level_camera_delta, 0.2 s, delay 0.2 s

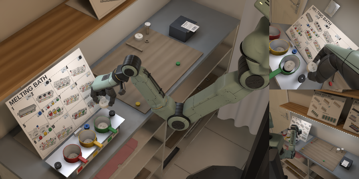R -137 1298 1161, 0 100 0, -96 0 26, 24, tips 19 25 149, 20 83 150, 8 53 80, -13 50 71. Base. Camera 1422, 0 72 69, 100 0 0

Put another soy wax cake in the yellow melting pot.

R464501405499490501485t500508499i501492499m500500500r500500500 B500500500
